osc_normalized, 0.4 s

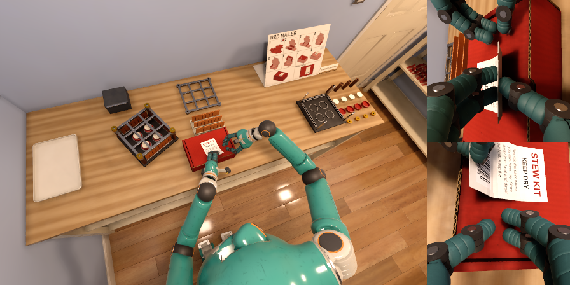R 528 -133 97, 19 56 -81, 95 11 30, 6, tips 0 -12 146, 12 11 147, -12 11 147. L 495 -56 110, 71 -45 -54, -61 -1 -79, 0, tips 0 7 144, 12 -6 146, -12 -4 146. Base. Camera 226 124 974, 35 -21 -91, -34 -94 8

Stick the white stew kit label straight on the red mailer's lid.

[0.000, 0.000, 0.000, 0.000, 0.000, 0.000, 0.82, 0.000, 0.000, 0.000, 0.000, 0.000, 0.000, 0.000, 0.000, 0.000, 0.006, -0.002, 0.022, 0.001, -0.048, 0.000, 1.00, 0.000, 0.000, 0.000, 0.000, 0.000, 0.000, 0.000, 0.000, 0.000, 0.000, 0.000, 0.000]
